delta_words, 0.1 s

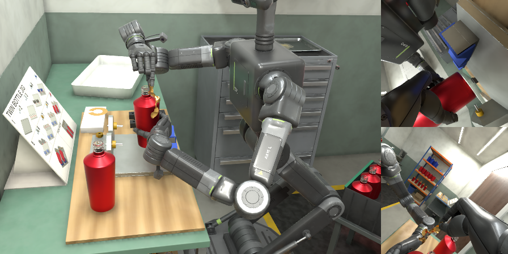R -102 429 1109, 19 83 -52, 28 -55 -79, 0, tips 14 41 125, 16 53 126, 6 44 68, -10 41 61, -21 40 55. L -118 615 1173, -66 9 75, -75 -1 -66, 70, tips 17 0 125, 20 -85 126, 5 -85 126, -12 -85 122, -26 -88 109. Base. Camera 762, 2 46 89, 100 -5 0

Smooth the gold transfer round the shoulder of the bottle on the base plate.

R left 6 down 8 away 1 cw 1t501506498i501494498m500500500r500500500l500500500 L up 1 tipaway 0 close 15t496445490i499530494m500517497r500508500l500502501 B500500500
